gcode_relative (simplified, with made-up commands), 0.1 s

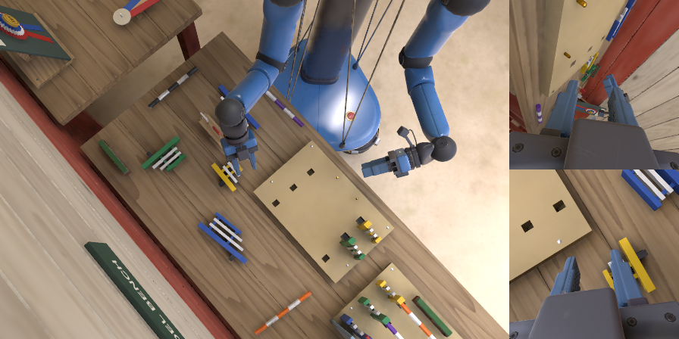R 465 -298 119, 49 19 -85, 39 -92 1, 40. L 452 68 109, 27 -91 -32, 45 -18 87, 40. Base. Camera 728 -261 1506, -18 -1 -98, -5 100 0

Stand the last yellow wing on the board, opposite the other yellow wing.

T1 G91 G1 X-10.0 Y-22.3 Z-6.6 A1.1 B-1.6 C3.0 S39.8
